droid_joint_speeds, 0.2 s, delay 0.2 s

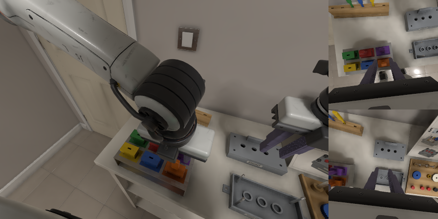R joints 117 51 -102 125 -82 86 -102, 403 -200 188, 20 -2 -98, -11 -99 0, 34. L joints 126 20 -107 130 -82 68 -80, 333 41 163, 27 -4 -96, -12 -99 1, 42. Torso joints 389. Base. Camera 148 24 503, 70 21 -69, 28 -96 0

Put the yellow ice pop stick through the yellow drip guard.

[0.01, 0.00, 0.00, 0.00, 0.01, 0.01, 0.00, 0.73, -0.26, -0.10, -0.15, -0.92, 0.07, -0.02, -0.94, 0.67, -0.003, 0.000, 0.000, 0.00]
